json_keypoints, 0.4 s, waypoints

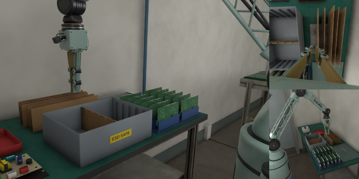R 779 220 917, -1 0 -100, 99 -16 -1, 12. Base. Camera -102 758 1160, 68 -70 -24, -71 -70 2
{"arm": {"points": [780.8, 219.6, 1036.7, 763.6, 222.1, 916.9, 795.2, 217.1, 916.5]}, "base": [0.0, 0.0, 0.000]}

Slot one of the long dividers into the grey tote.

{"arm": {"points": [803.0, 215.9, 1020.4, 786.6, 215.8, 900.4, 818.6, 216.1, 900.3]}}
